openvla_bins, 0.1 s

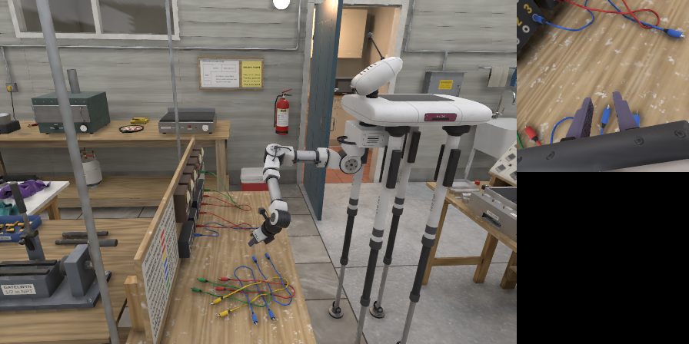R -18 305 1384, -47 55 69, 71 -23 67, 32. Base. Camera 889, 1 -93 -37

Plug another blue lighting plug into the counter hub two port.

145 135 124 128 141 133 73 128 128 128
